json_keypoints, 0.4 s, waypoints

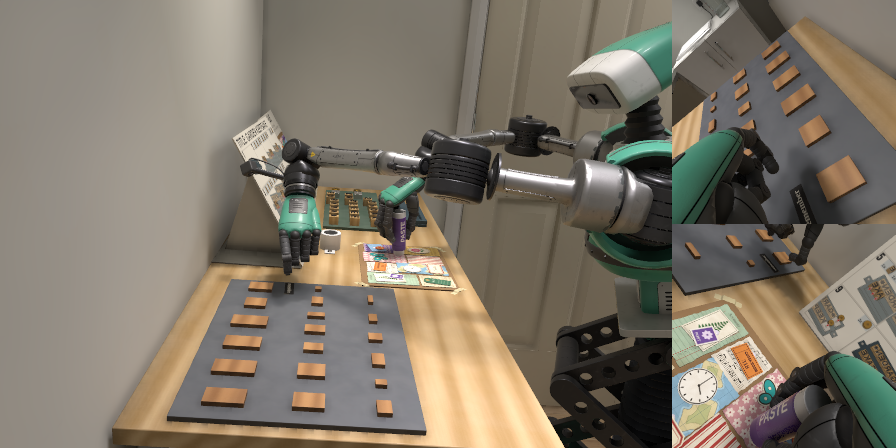R 534 -12 56, -5 -4 -100, 71 71 -6, 25, tips 14 25 125, 24 65 126, 6 64 125, -10 42 59, -22 41 54. L 653 290 48, 0 1 -100, 43 -90 0, 34, tips 15 -14 110, 15 -81 110, 6 -44 74, -10 -40 66, -22 -39 59. Base. Camera 196 1193 440, 36 -89 -28, -92 -39 6
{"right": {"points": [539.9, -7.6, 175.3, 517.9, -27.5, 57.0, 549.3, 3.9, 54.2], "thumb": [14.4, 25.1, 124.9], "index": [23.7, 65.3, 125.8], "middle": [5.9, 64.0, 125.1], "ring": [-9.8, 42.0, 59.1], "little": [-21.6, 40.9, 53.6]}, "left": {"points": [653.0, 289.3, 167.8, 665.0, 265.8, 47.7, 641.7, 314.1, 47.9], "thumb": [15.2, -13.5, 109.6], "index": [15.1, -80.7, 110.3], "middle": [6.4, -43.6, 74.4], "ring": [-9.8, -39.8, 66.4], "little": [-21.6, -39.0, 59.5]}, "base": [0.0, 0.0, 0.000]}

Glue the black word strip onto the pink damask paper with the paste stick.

{"right": {"points": [540.1, -3.7, 173.8, 523.2, -18.6, 55.0, 544.2, 2.5, 53.1], "thumb": [15.4, 29.6, 123.9], "index": [23.2, 61.7, 124.8], "middle": [5.9, 63.0, 124.2], "ring": [-9.8, 41.0, 60.6], "little": [-21.1, 39.9, 55.1]}, "left": {"points": [652.7, 288.8, 164.6, 664.7, 265.3, 44.5, 641.4, 313.6, 44.7], "thumb": [15.1, -13.3, 109.6], "index": [15.0, -80.8, 110.3], "middle": [6.6, -43.6, 74.5], "ring": [-9.8, -40.4, 66.8], "little": [-21.4, -39.1, 59.4]}, "base": [0.1, -0.2, 0.000]}
